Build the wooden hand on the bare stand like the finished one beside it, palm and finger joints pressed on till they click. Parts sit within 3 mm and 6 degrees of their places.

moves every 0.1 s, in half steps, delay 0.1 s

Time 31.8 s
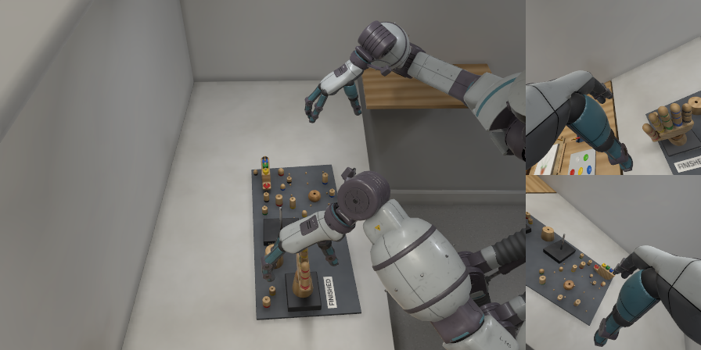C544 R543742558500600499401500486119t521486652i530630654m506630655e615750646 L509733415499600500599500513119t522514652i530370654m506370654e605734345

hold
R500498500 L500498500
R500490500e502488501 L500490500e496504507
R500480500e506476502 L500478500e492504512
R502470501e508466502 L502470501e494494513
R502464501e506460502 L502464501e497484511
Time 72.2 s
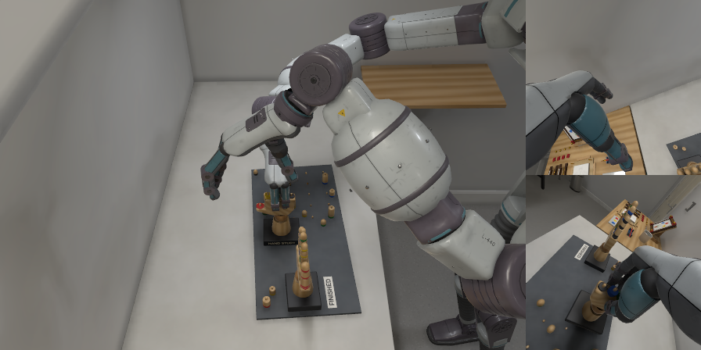C544 R500766494500600501496501400022t522536653i534578654m509579654e573701602 L486664412499600500599501513119t522514652i530370654m506370654e588677363

R500496500
R500494500
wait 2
R500498500
hold
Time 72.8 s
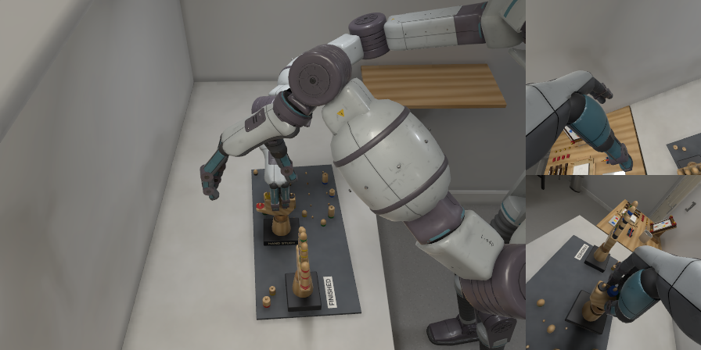C544 R500766494501600501496501400022t522536653i534578655m509579654e573701602 L486664412499600500599501513119t522514652i530370654m506370654e588677363

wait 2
R500500500t502520494i498489497m500491496
Rt500503499i500498499m500498499
Rt500499500i500501500m500501500
R502500501
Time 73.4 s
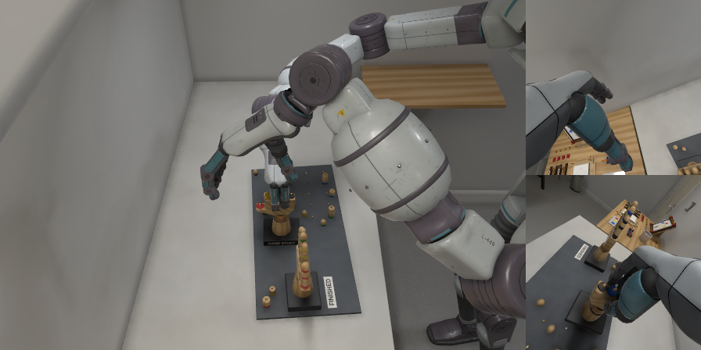C544 R500766494500600501496501400024t522535653i535579655m509580654e573701602 L486664412499600500599501513119t522514652i530370654m506370654e588677363

Rt500500499i500501500m500501500
Rt500500499
Rt500497500i500504500m500504500
Rt500495501i499507500m500506500
R500500500m500505500
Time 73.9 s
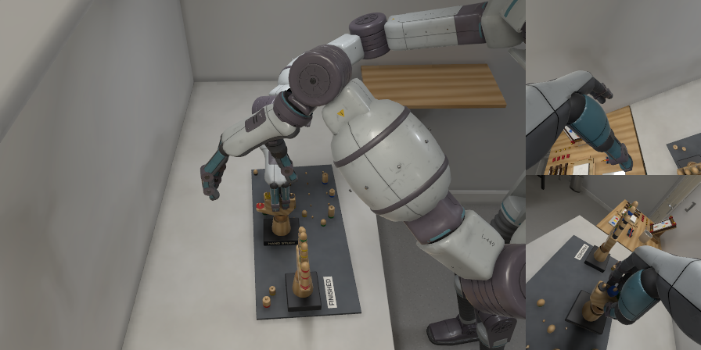C544 R500766494500600501496501400030t522532652i535582655m509583654e573701602 L486664412499600500599501513119t522514652i530370654m506370654e588677363

Rt500498501i499503500m500502500
R500494500t500499500i500501500m500501500
R500480500
R500462500
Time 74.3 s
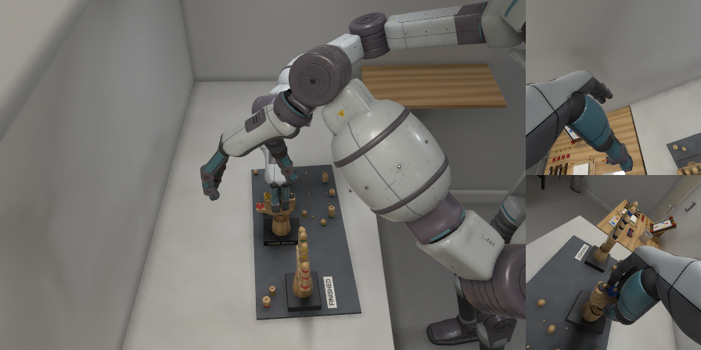C544 R500765494501600501496501400038t522529653i534587655m509587654e573701602 L486664412499600500599501513119t522514652i530370654m506370654e588678363

R500446500
R500444500
R500448500
R500462500
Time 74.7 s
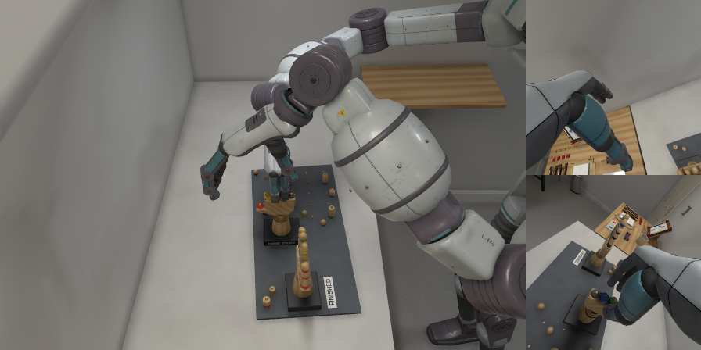C544 R500754494500600501496501400038t521529653i534587655m509587654e572697603 L486664412499600500599501513119t522514652i530370654m506370654e588677363

R500480500
hold
hold
hold
Ri500501500
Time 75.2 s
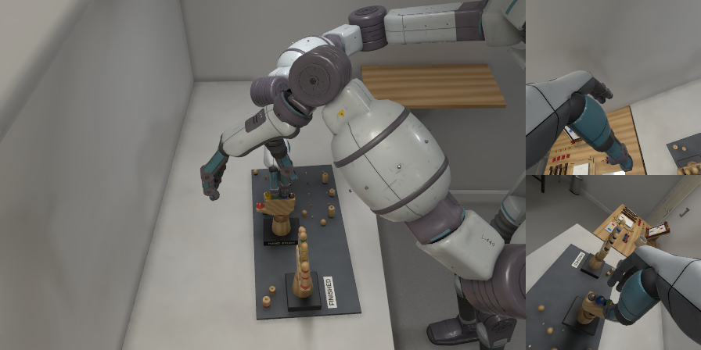C544 R500751494500600501496501400038t521529653i534587655m509587654e572695603 L486664412499600500599501513119t522514652i530370654m506370654e588678363

Rt499493502i498510502m499492496
Rt500478502i496525502m498478478
Rt500468501i494534500m499468454
Rt501468497i491526497m501477452
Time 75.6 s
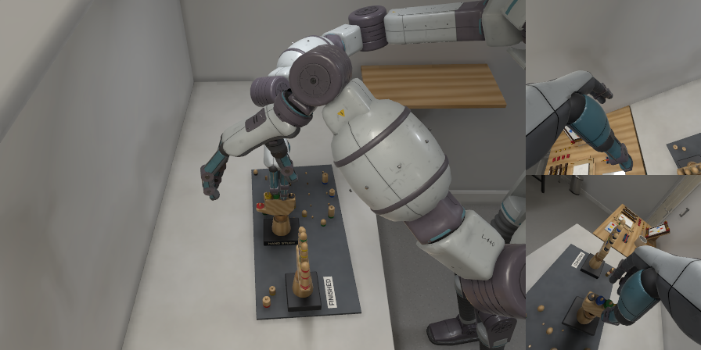C544 R500751494500600501496501400060t521507656i530613657m507562629e572695603 L486664412499600500599501513119t522514652i530370654m506370654e588677363

Rt500479496i492517495m501492465
Ri495507497m501499487
Rt500496499m500500494
Rm500501497
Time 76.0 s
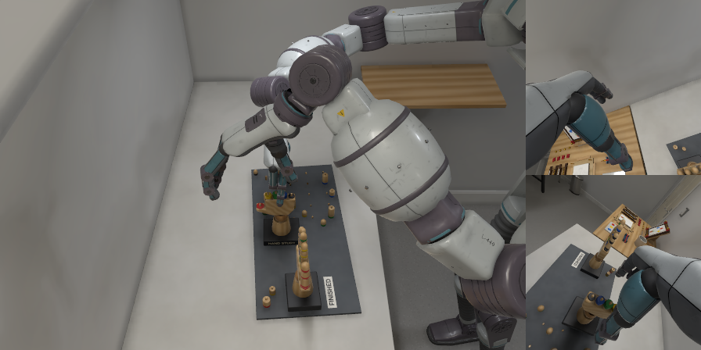C544 R500751494500600501496501400082t521487652i522625654m508554595e572695603 L486664412499600500599501513119t522514652i530370654m506370654e588677363

hold
hold
R499480516t500502501i499497501e502484513
R499460537t500506501i499493500e508474528
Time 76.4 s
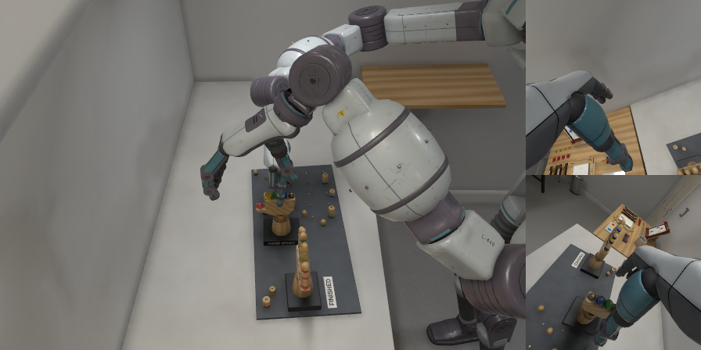C544 R500750495501600501496501400083t522486652i522625654m508555593e572695603 L486664412499600500599501513119t522514652i530370654m506370654e588677363

R496444561t500509501i500491500e518468539
R500448577t500511501i500491499e526474545
R499468587t500511501i500491500e531482549
R498500589t500506499i500490500e534494546
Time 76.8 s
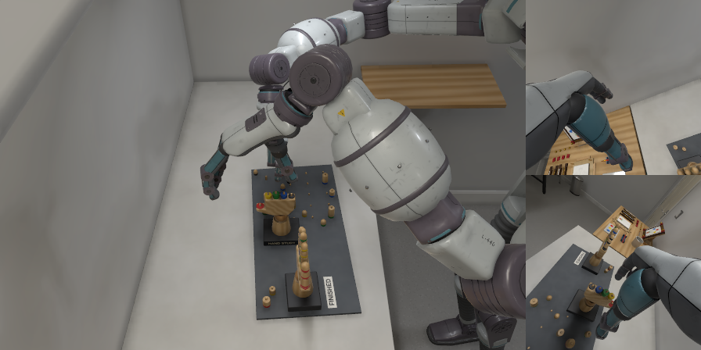C544 R499739510500600501496501400063t522500655i522612655m508555593e577689614 L486664412499600500599501513119t522514652i530370654m506370654e588677363

R496540578t500504498i500489500e531508534
R494568561t500506499i500489500e529520523
R499594544t500509500i500490500e522532511
R499600531500500500500t499510500i500490500e517534505
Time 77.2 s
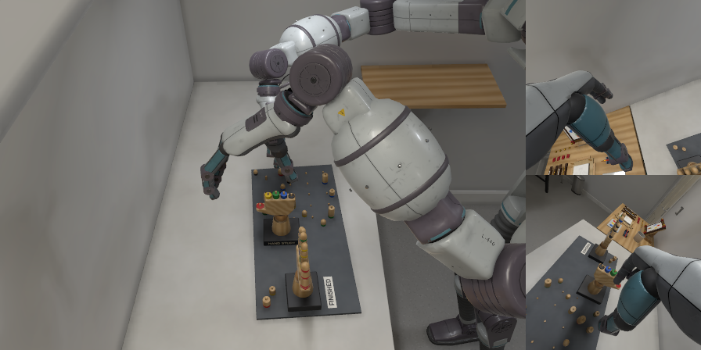C544 R499752524501600501496501400049t522507653i522598655m508555593e583693619 L486664412499600500599501513119t522514652i530370654m506370654e588678363

R498600520t500511500i501489500
R500602515t500511500i500495500
R500602508t500511500i500495500
R500598506t500510500e505536485
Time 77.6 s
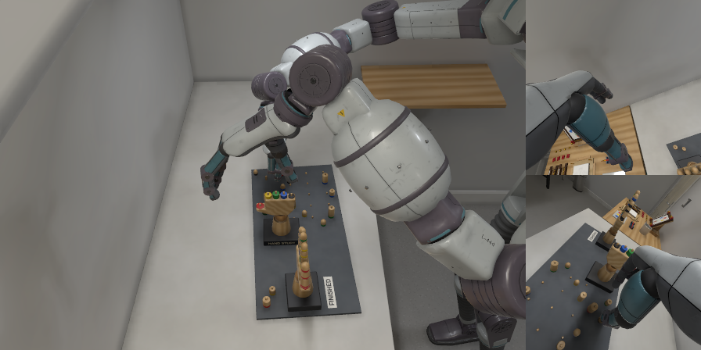C544 R499771527501600500496500400033t521519653i522589655m508555593e584699618 L486664412499600500599501513119t522514652i530370654m506370654e588678363

R499582502t500501500i500496500e502528486
R500560500t501511498i502486497m500500498
R502534501t500501500i500499500m500499500
Rt500503500i500504500m500500501
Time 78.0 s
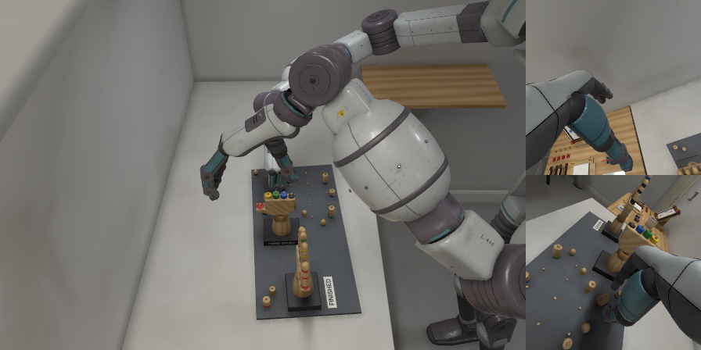C544 R499787528501600500496500400017t522530652i523579653m508554592e585706615 L486664412499600500599501513119t522514652i530370654m506370654e588678363

Ri499507501
hold
R501502496
R499510489
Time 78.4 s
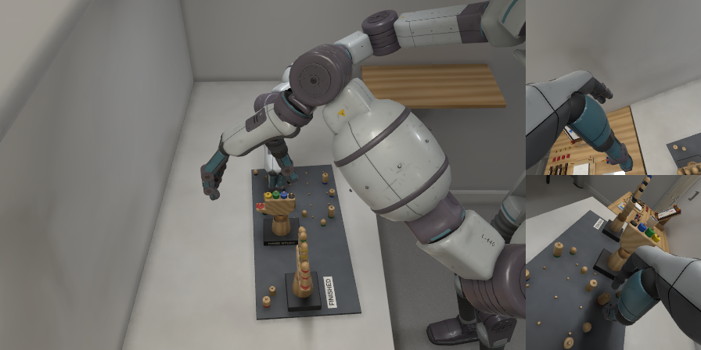C544 R499787528500600500496500400021t522529653i523586654m508555593e585706615 L486664412499600500599501513119t522514652i530370654m506370654e588678363

R501518484t500502500
R502528488i500499500
R501534496t500507499i500495499m500500497
R499538502t500502500i500498500m500499500
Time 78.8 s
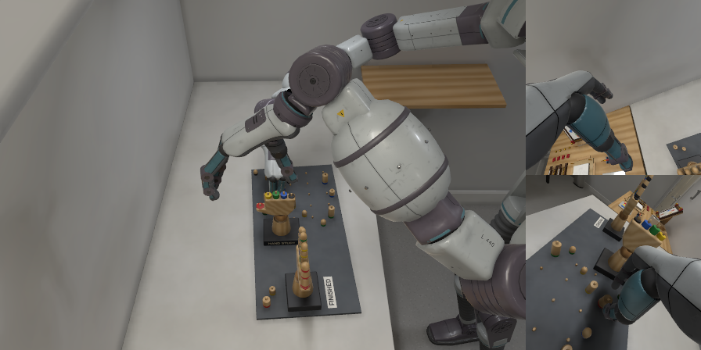C544 R499791525500600500496500400019t522531653i523586654m508555593e584708613 L486664412499600500599501513119t522514652i530370654m506370654e588678363

R499538502t499503501i500497501m500500501
R500526500t499502501
R500514500t500504500i501496500
Rt500505500i501494500
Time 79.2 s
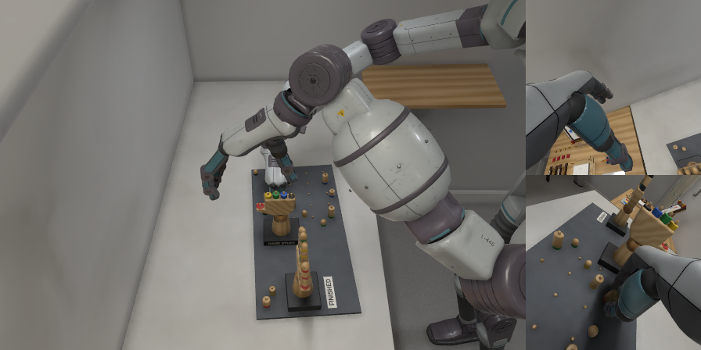C544 R499798525501600500496500400013t521535654i523582655m508555593e585712611 L486664412499600500599501513119t522514652i530370654m506370654e588678363

Rt500505500i501494500
Rt500504500i500495500
Rt500504499i500496499m500500499
R500496500t501510497i501490497m500500496
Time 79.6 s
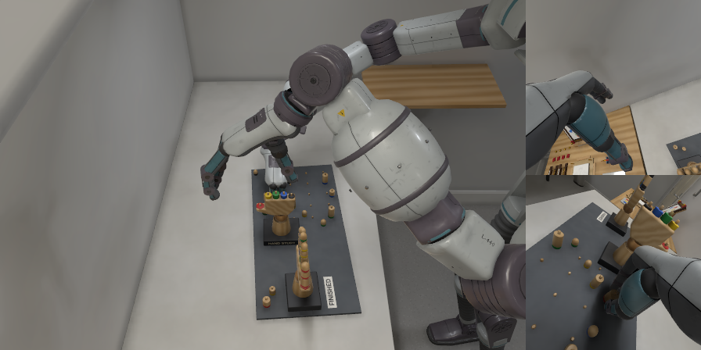C544 R499798525500600500496500400008t521538654i523578656m508555593e585712611 L486664412499600500599501513119t522514652i530370654m506370654e588678363

R498472499t501515495i502485495
R492444500t501513496i502487496m500500496e492470512
R475420494t501514496i502486496m500500496e480462503
R460412486m500500496e470464487
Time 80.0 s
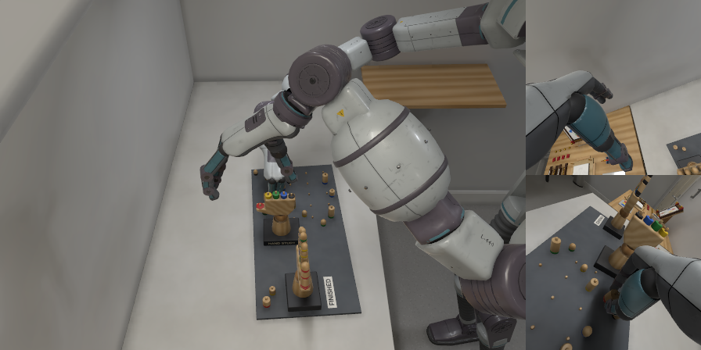C544 R496788525500600500496500400007t521539653i524577655m509555588e583707612 L486664412499600500599501513119t522514652i530370654m506370654e588677363

R450412472498498499500t501513497i502487496m500500496e460470472
R445416461m500500496
R448420449501498498500m500500496
R456422439
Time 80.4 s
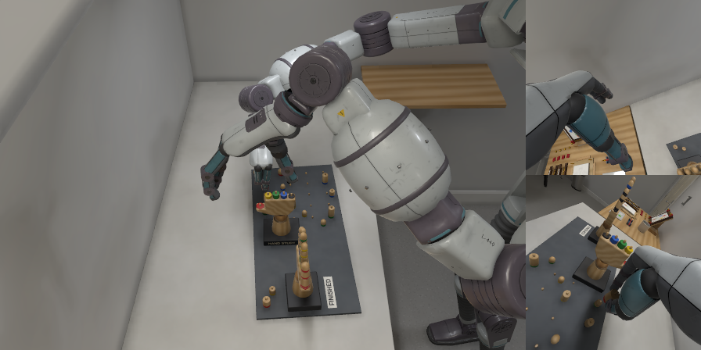C544 R487772519500600499497499400007t521539653i524577655m509555583e577703607 L486664412499600500599501513119t522514652i530370654m506370654e588678363

R470430426m500500496
R485442416499498502500e464476454
R504462416
R516482425
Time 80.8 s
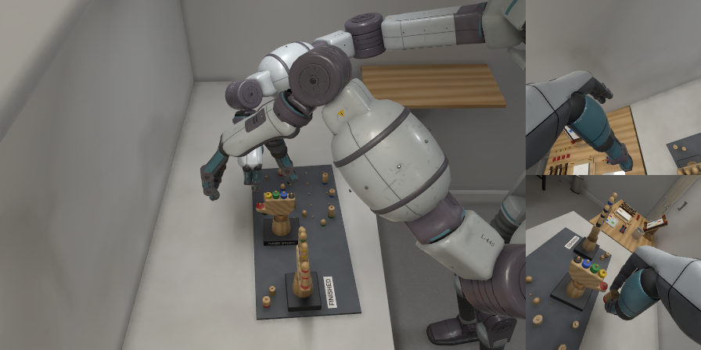C544 R482758503500600500498500400007t521539653i524577655m509555579e568698597 L486664412499600500599501513119t522514652i530370654m506370654e588678363

R518514453
R510526480500500500500
R502520499
hold
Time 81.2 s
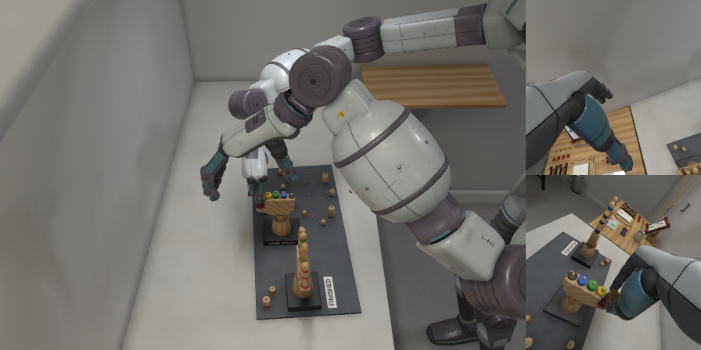C544 R485761495500600501498501400007t521539653i524577655m509555579e566699592 L486664412499600500599501513119t522514652i530370654m506370654e588678363

hold
hold
hold
R502504501
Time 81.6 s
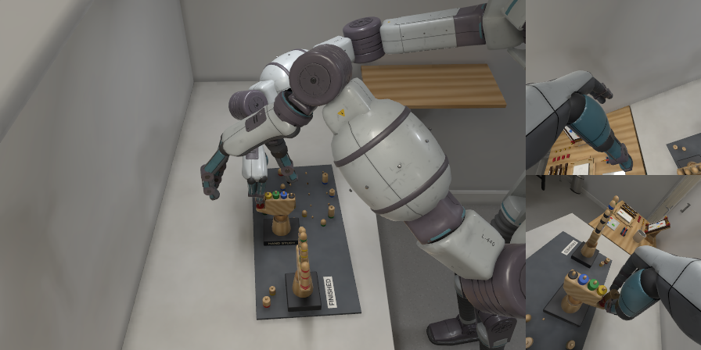C544 R485761495500600500498500400007t521539653i524577655m509555579e567699592 L486664412499600500599501513119t522514652i530370654m506370654e588677363

R503506503501500498500
R503508503
R500506500
R501508498
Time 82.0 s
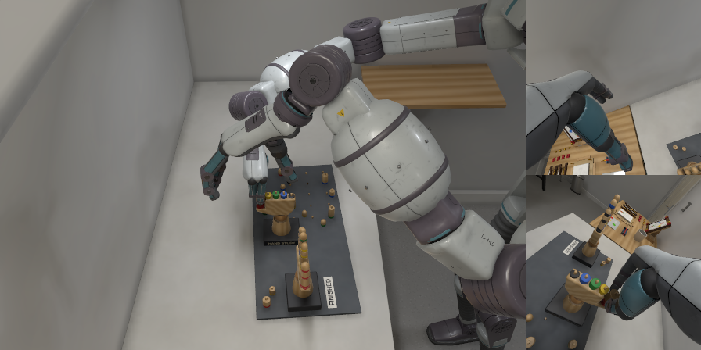C544 R485762495501600500498500400007t521539653i524577655m509555579e567699592 L486664412499600500599501513119t522514652i530370654m506370654e588677363

R501506498
R500508500
R500506500
R500506500
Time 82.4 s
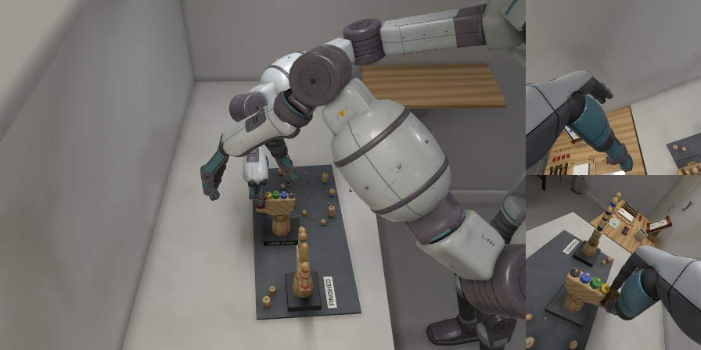C544 R485764495501600500498500400007t521539653i524577655m509555579e567700592 L486664412499600500599501513119t522514652i530370654m506370654e588677363

R500506500
hold
R500502500t503512497i502488497m500501500
hold
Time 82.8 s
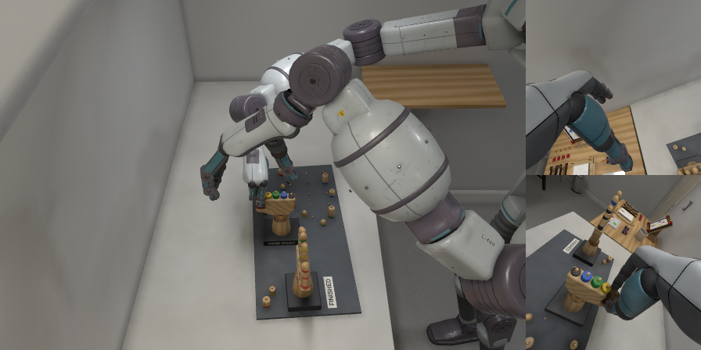C544 R485765495501600500498500400007t521539653i524577655m509555579e567701592 L486664412499600500599501513119t522514652i530370654m506370654e588678363

hold
Rt501506498i501494498
Rt499500500i500500499m500499500
Rt500499500i500501500
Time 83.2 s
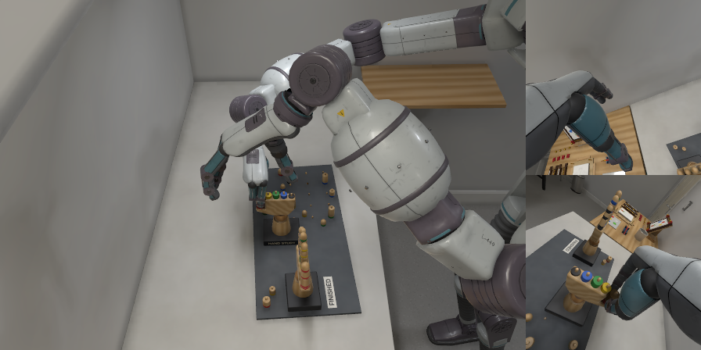C544 R485765495501600500498500400008t521539653i524577655m509556579e567701592 L486664412499600500599501513119t522514652i530370654m506370654e588677363

Rt500499500
Rt500499500
Rt500499500i500501500
Rt500495500i499505500m500500501
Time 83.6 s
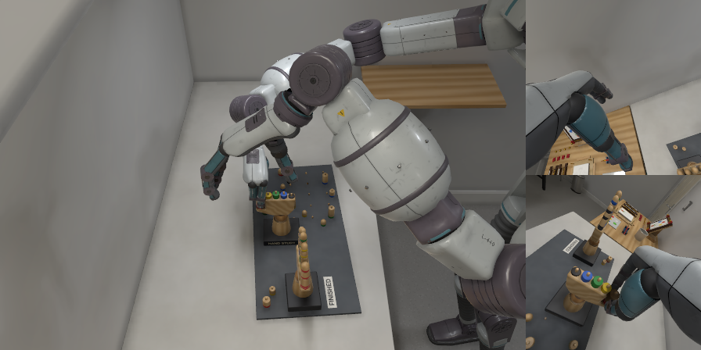C544 R485765495501600500498500400010t521537653i524579655m509555579e567701592 L486664412499600500599501513119t522514652i530370654m506370654e588677363

Rt500496500i499505499m500499506
Rt500498500i499503500m500500507
Rm500499505
Ri500499500m500500507
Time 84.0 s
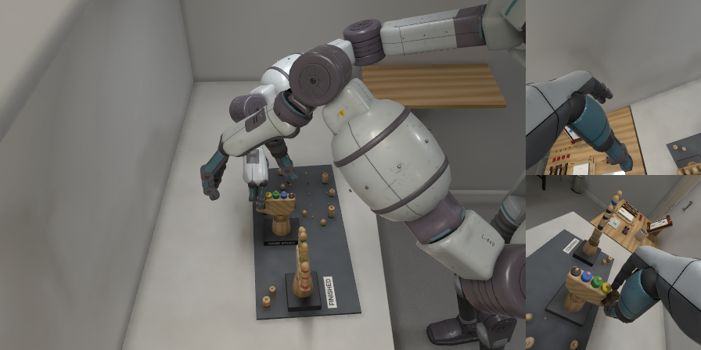C544 R485765495501600500498500400016t521533653i523584655m509554585e567701592 L486664412499600500599501513119t522514652i530370654m506370654e588677363

R500502500m500500507
Rm500501506
R500500500
R500492500
